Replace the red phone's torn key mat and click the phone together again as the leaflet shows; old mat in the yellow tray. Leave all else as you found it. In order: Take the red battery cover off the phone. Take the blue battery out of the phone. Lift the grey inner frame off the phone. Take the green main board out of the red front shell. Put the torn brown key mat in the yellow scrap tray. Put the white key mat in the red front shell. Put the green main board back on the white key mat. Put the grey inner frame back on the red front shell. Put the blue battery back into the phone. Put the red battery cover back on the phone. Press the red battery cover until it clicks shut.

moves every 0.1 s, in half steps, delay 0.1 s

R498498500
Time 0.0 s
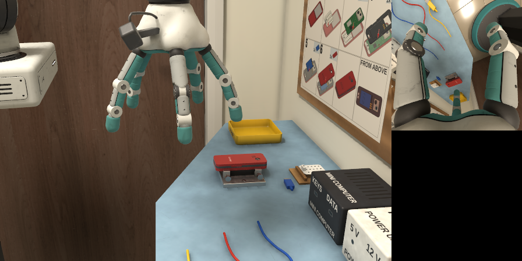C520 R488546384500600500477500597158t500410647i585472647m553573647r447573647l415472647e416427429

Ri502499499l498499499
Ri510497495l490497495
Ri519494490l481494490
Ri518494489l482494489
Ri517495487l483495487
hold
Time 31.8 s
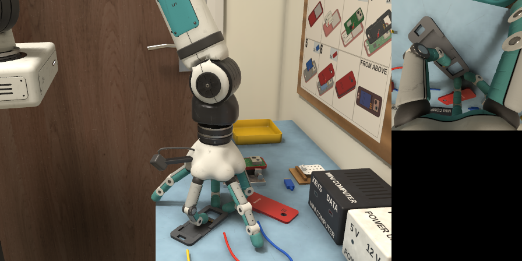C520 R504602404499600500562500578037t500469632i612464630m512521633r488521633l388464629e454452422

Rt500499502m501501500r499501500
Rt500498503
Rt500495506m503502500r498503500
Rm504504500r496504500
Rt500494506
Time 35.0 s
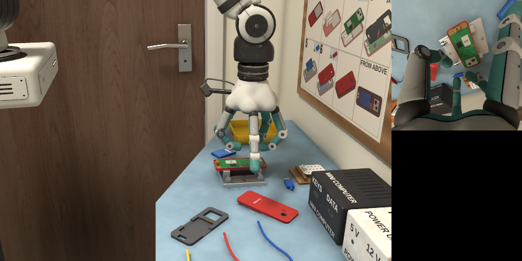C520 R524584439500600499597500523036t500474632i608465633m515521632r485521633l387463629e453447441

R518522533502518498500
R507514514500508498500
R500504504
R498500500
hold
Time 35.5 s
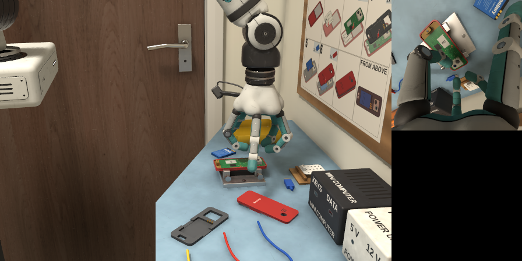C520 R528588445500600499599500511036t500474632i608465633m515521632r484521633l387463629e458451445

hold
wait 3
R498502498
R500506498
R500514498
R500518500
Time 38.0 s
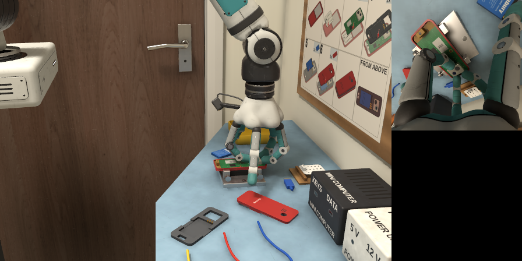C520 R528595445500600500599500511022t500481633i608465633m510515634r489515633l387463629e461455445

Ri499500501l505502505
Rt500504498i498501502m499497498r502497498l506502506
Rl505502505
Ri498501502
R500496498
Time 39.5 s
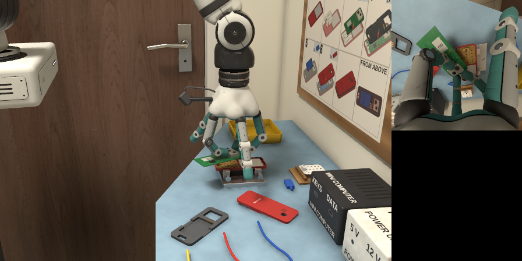C520 R512587436500600501582499557021t500481632i603466637m510515633r490515633l402468641e449444440

R425540456498436500500
R442546465500448502500
R463546476500468502500m500496498l501500500
R479540487498484500500
R490528497498494500500
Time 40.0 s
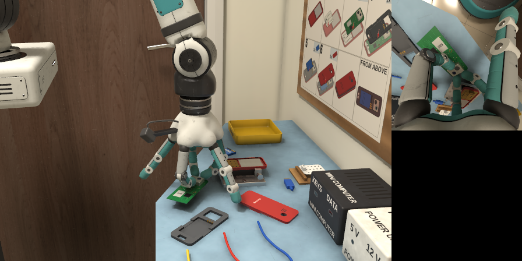C520 R495598425500600501543499590021t500481632i603466637m510515633r490515633l402468640e449444434

R496516498
hold
hold
hold
Rt500502499m500497499r499497499
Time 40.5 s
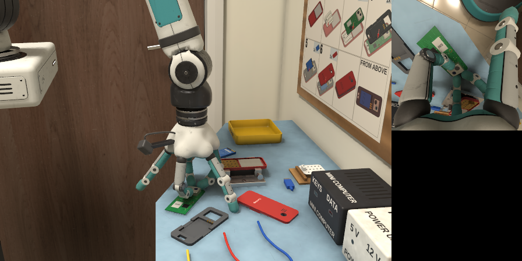C520 R494602425500600499540500591021t500481632i603466637m510515633r490515633l402468640e452446433

Rt500501500m500499500r500499500
Rt500499500m500501500r500501500l501500500
Rm501501500r500501500l501500500
Rr499501500l500500501
Rt500499500m501501500r499501500l500500501
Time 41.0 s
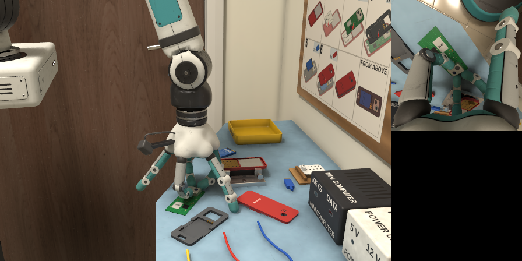C520 R494602425500600499540501591022t500480633i603466637m510516633r489516633l402468640e452447433

Rt500497500m502503500r498503500
Rr498503500l500500499
Rl501500500
hold
hold
Rl502501501
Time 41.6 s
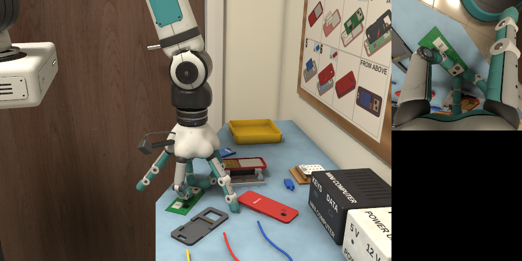C520 R494602425500600499541500591030t500477633i603466637m513519633r487519633l401468639e452447433

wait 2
R498492500t500504500i509497492m499497499r502497500l486495490
R498482500t500503498m499497498r501498498
R500466502502504500500t500507496i505498495m496493496r504494496l494498495
R502454506502510500500t500511493i499500500m493490493r506491493l503501503
R511450515500524500500t500498501i504499496m501501501r499501501l498499498
R517456525500540500500t500500501i505499496m500500501r500499501l499500499
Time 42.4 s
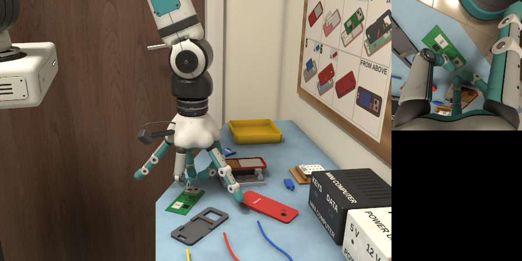C520 R494595425500600500544500590015t500485629i607465635m509512629r491513629l391464633e448443434

R524470535500556500500t500495505i504499496m503505504r497503504l497499497
R528482540500568500500i504499497l496499496
R531492546500576500500t500498502i504499496r499502502l497499498
R533498546502578500500l497499498
R528500540502570500500l497499497
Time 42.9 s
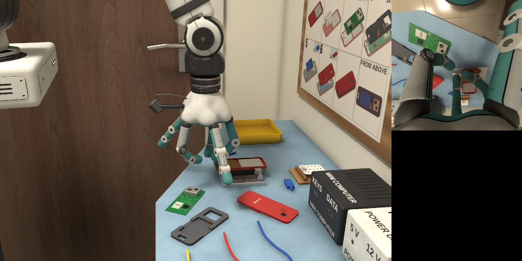C520 R501589435500600499583500555021t500481633i611464631m511515632r489515632l390464632e446440440

R524498533500558500500
R515498523500540500500
R509498514502524500500l498499498
hold
R500498500500504498500
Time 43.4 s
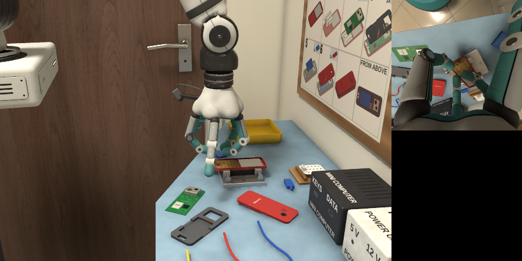C520 R507589443499600500599501512022t500481633i613464629m511515632r489515633l389464631e449443444

Rl499500499
hold
hold
hold
hold
R498502498
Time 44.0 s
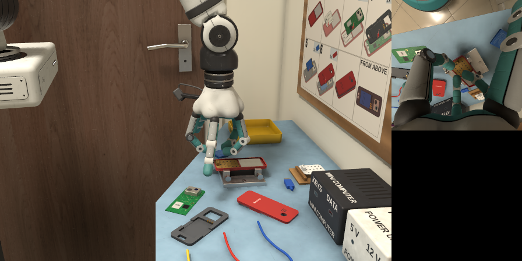C520 R507589443500600500599500510022t500481633i613464629m511515632r489515633l389464631e448442444

R498506498
R498514498
R500518500
R498522500
R498520500
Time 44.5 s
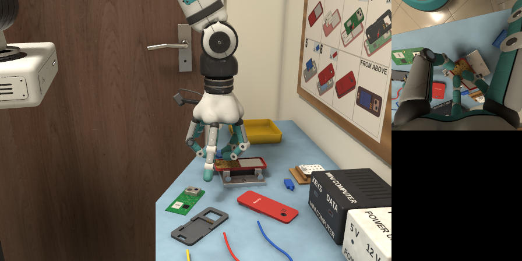C520 R507592443500600500599500510022t500481633i613464629m511515632r489515633l389464631e450444444

R498516498
R498510498
hold
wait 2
Rt500504500m498497500r502497500
Rt500505500m497496500r503496500
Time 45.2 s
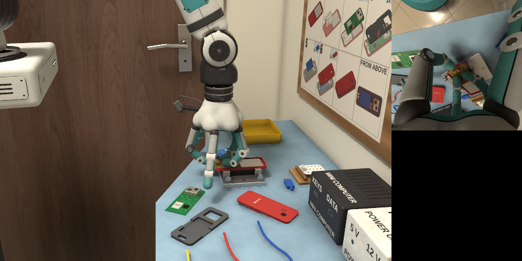C520 R507595443500600500599500510022t500481633i613464629m511515632r489515633l389464631e453446444

Rt500505500m497496500r503496500
Rt500505500m497496500r503496500
Rt500505500m497496500r503496500
Rt500503500m497496500r503495500
Rt500500499m497495499r503495499
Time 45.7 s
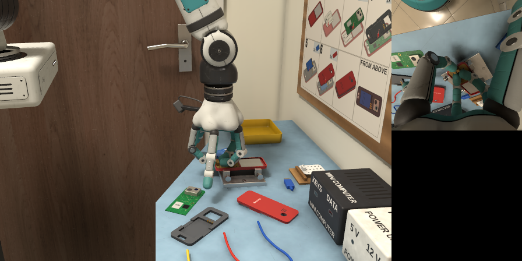C520 R507595443500600500599500510009t500488633i613464629m507510633r493510633l389464631e453446444

Rt500502499m499499499r501499499
Rt500505497i498500502m498498498r502498497l499500499
Ri495501505m498498497l502501502
Ri494502505r503498497l504501503
Ri494502505l504501503
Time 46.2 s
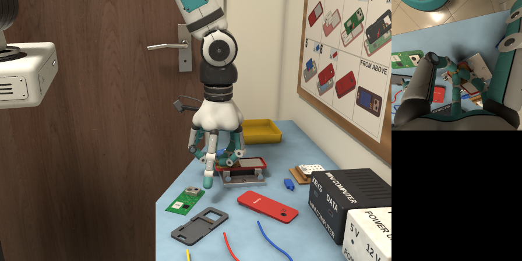C520 R507595443500600500599500510006t500488634i612464630m507508633r493508633l390464632e453446444

Ri495502504l503501503
Ri494502505l506502504
hold
R500498500
R500496500i499500500l504501503
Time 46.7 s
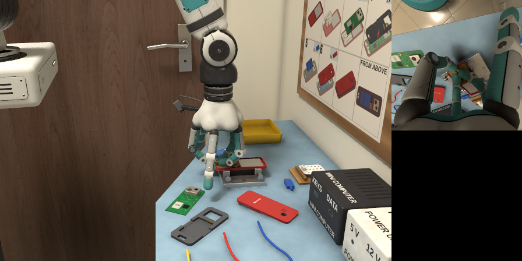C520 R507595443500600500599500510007t500488634i603467638m507509633r493508633l398467638e453446444

R500492500
R500488500
R500484500t500505496i497501502
R498484498
R500484506l500500499
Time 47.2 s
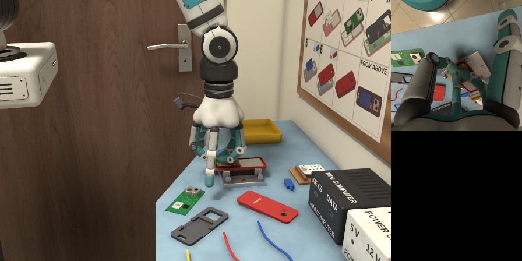C520 R507593443500600500599500510005t500489633i601467639m507508633r493508633l402468641e451445444

R507482520t500503498
R518484541l500501500
R528492561
R537498582
R546498602
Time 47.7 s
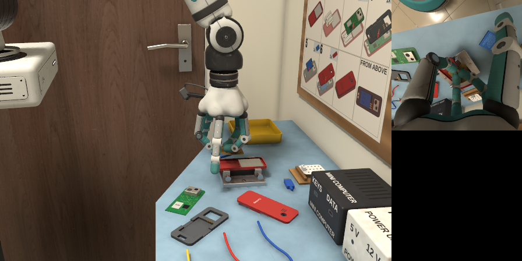C520 R511590451500600500599500510005t500489633i598468641m507508633r493508633l402469640e451445448

R553498615502498500500
R555498623
R555498621
R551498613
R544498600
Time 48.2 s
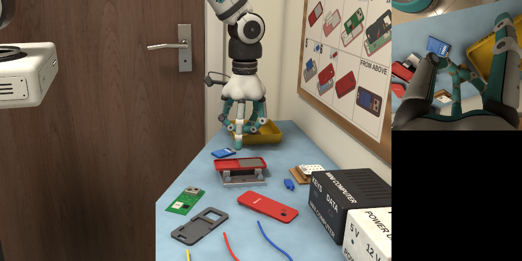C520 R525590481500600500599500511005t500489633i598468641m507508633r493508633l402469641e457454463

R537498582
R527498559
R516498535
R509498516
hold
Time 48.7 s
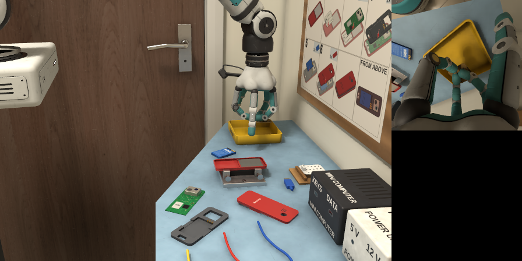C520 R534590501500600500599500511005t500489633i598468641m507508633r493508633l402469641e461462472

hold
R498498498
hold
Rm497498497r504498497
hold
hold
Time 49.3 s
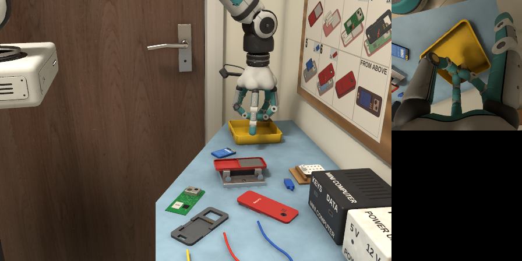C520 R535590502500600500599500511005t500489633i598468641m507508633r493508633l402469641e461463473

hold
R500502498
R500510500
R500522502
R500530502
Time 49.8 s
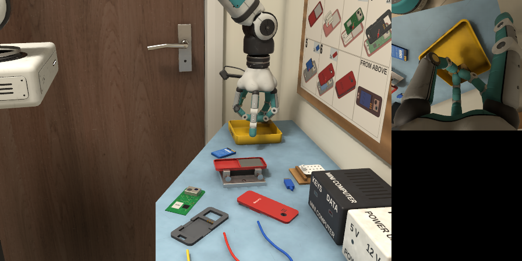C520 R535592502500600500599500511005t500489633i598468641m507509633r493508633l402469641e462464473

R500534500t500502499m496498498
R500534500
R498524498
R498514498m498497498
R498504498
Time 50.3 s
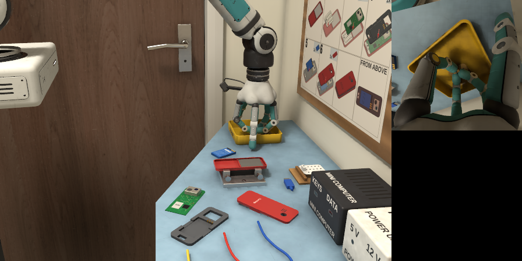C520 R535600503500600500599500511006t500489633i598468641m507509633r493508633l402469641e464469474

hold
hold
hold
Rt500501499m499499499r502499498
Rt500500499m499500500r500499500
Rt500499500m500501500r500501500
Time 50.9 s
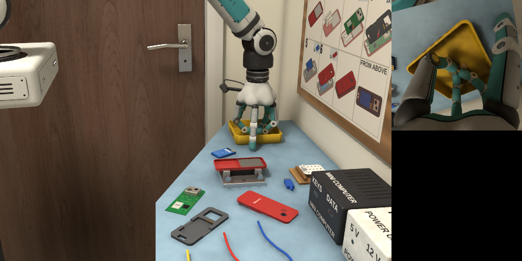C520 R535601503500600500599500511006t500489633i598468641m507509633r493508633l402469641e464470474

Rt500499500m501501500r499501500
Rt500499500m501501500
Rt500499500m501501500r499501500
Rt500495500i501500499m503504500r497504500l499500499
Ri508498495r497505500l492497495
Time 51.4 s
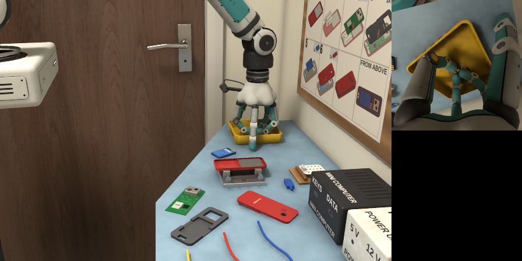C520 R535601503500600500599500511010t500487634i598468641m508510633r492510633l402469641e464470474

Ri511496492l489496492
Rt500499499i510496492m501502500r499502500l490496492
Ri505498495
Ri504499497l497499498
hold
Rl496499497
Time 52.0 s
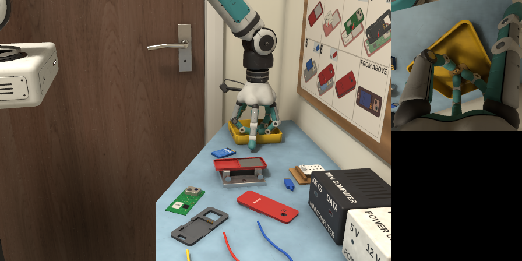C520 R535601503500600500599500511019t500483633i608465634m511514633r489514633l393465635e464470474

Ri503499497l495498495
hold
Rl497499497
R500494498t500498500i501500499m500501500r499501500
R500486498
R500472496l497499497
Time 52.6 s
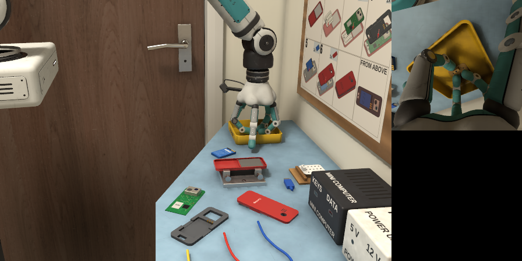C520 R535600503500600500599500511020t500482633i612463630m511514633r489514633l389464631e464470474

R500458492
R503448480
R510448461
R517456439
R523472417
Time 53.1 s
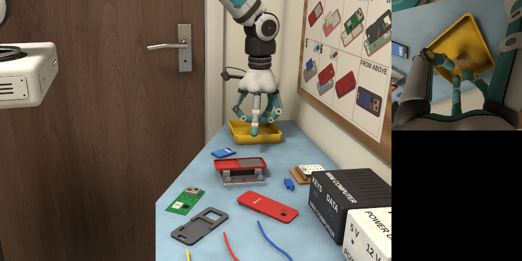C520 R537590499500600500599500511022t500481633i613464629m511515633r489515633l389464631e462463471

R528486400
R534494386
R535496378
R535498376498502500500
R533498382
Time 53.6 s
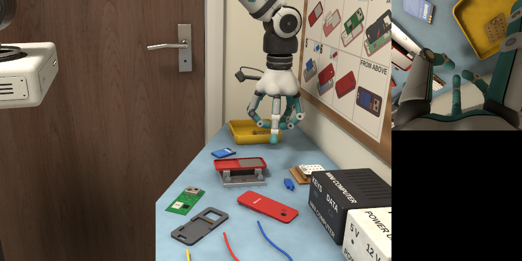C520 R544586472500600501599500511022t500481633i613464629m511515633r489515633l389464630e464462458

R532500392
R525498410
R520498431
R511500453
R506502474
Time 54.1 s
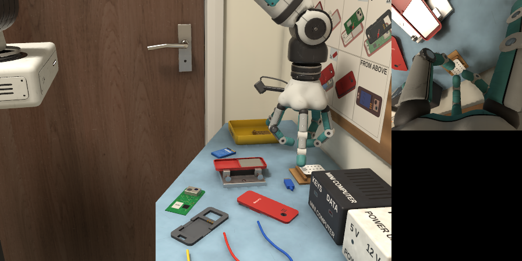C520 R552586446500600500599500510022t500481633i613464629m511515633r489515633l389464630e468466445

R501508488
R500518496
R498524500l499500499
R498520500l498499498
R500510500
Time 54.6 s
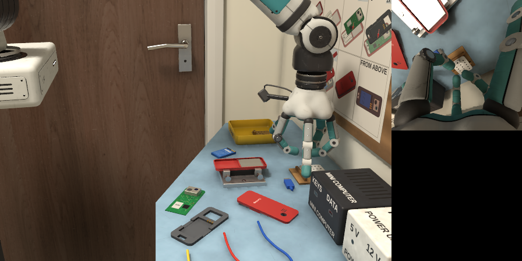C520 R553590443500600500599500510022t500481633i613464629m511515633r489515633l389464631e470469444

Rl498499498
R498500498
Rl498500499
Rl500501500
R498498500
Rl501501501
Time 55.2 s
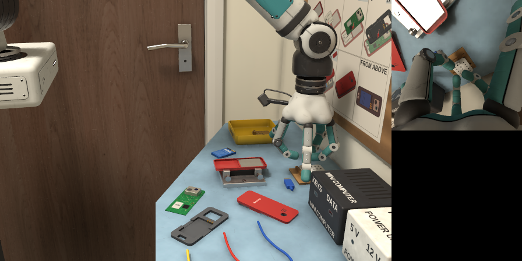C520 R553592443500600500599500510022t500481633i613464629m511515633r489515633l387463629e470470444

Rl502501501
Rl496499496
R498500500500502500500t500499500m501502500r499501500l497499498
R500502500500506500500l495498495
R502508500500512500500
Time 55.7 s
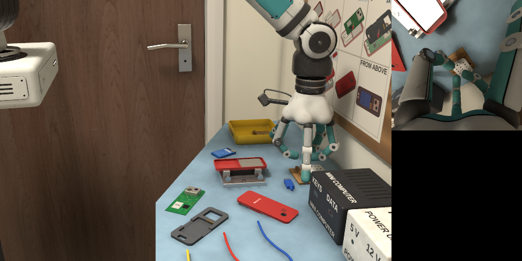C520 R553592443500600500600500510022t500481633i613464629m511515633r488515633l390464632e470470444

R502516500502516500500
R502522500502514500500
R502520500500508500500
R500518500
R498512500
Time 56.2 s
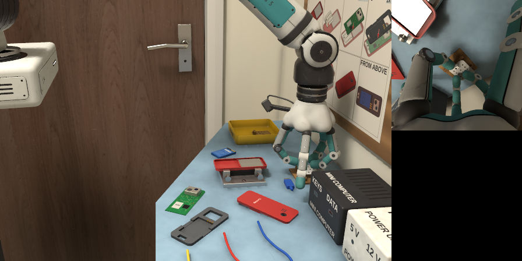C520 R554597443500600500600500499024t500480633i613464629m512517633r488516633l387463629e472473444

hold
R498500498
hold
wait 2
Rt500504500m498496500r503497500
Rt500505500m497495500r504496500
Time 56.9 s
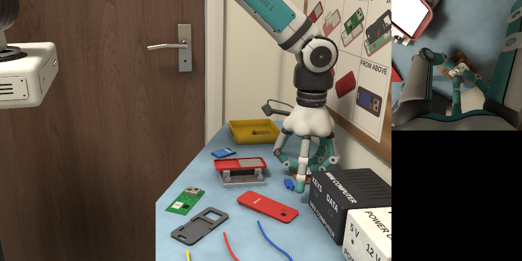C520 R554599443500600500600500499024t500480633i613464629m512517633r488516633l387463629e472475444

Rt500505500r504496500
Rt500505500m497495499r503495499
Rt500505500m497495499r503495499
Rt500505500m497496500r503495500
Rt500505500m497496500r503496500
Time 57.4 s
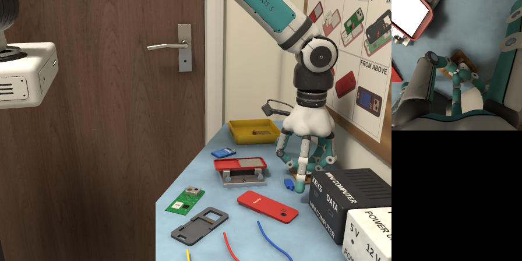C520 R554599443500600500600500499008t500488633i613464629m508509633r493509633l387463629e472475444

Rt500500499m496496500r500500499
Rt500502498i499500501m498499498r502498498l501500501
Rt500504497i495502505m498498497r503497497l504502504
Rt500504497i494502505m499499497l506502505
Ri494502505l506502505
Ri495501504m498498498l506502505
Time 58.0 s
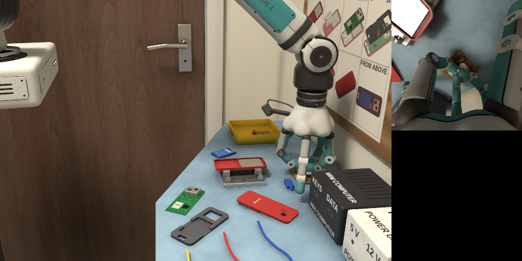C520 R554599443500600500600500499005t500489633i609465633m507508633r493509633l391464632e472475444

Ri494502504l506502505
Rt500503498l506502504
R496494500i496501503l505502503
R492486500i496501502l504501503
R476472499
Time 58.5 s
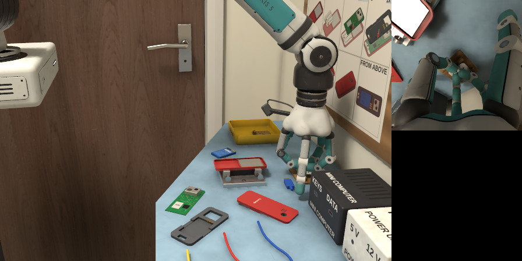C520 R554598443500600500600500499005t500490633i601467639m507508633r493509633l400467639e472474444

R452460499500498500500
R422460498500494500500
R394472498500492500500l499500499
R374486499500490500500
R368494498500490500500
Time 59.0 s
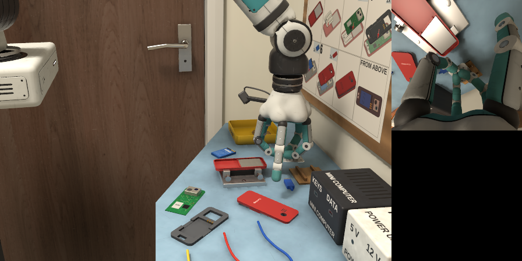C520 R538591443500600500600500503005t500490633i597468640m507508633r493509633l402468641e463458444

R378500499500490502500r502496497l501500501
R396506498500492502500
R426510498
R456508499500498502500l499500499
R480506499
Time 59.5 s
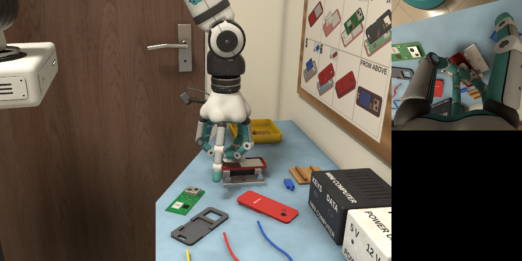C520 R510591443501600500599499510005t500490633i597468640m507508633r493508633l402468641e451445444

hold
Rl501500500
hold
hold
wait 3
R498500500500500498500
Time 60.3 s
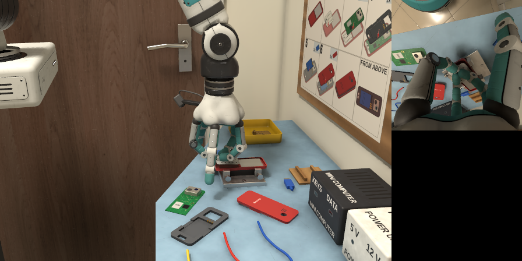C520 R507592443500600500599500511005t500490633i597468640m507508633r493508633l402468640e451445444

R498500500500500496500
R498500500500502496500m499499499
R498502498
R498506498
R498510498
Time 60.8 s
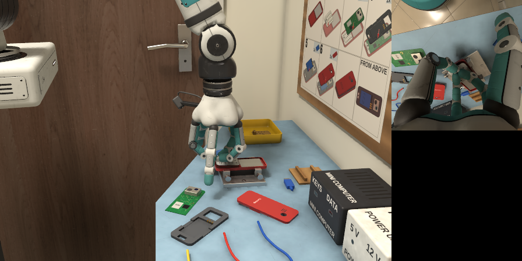C520 R507593443502600500600498510005t500490633i597468640m507509633r493508633l402468640e451444444

R498508500
R496504500
R496502498
hold
R500500496
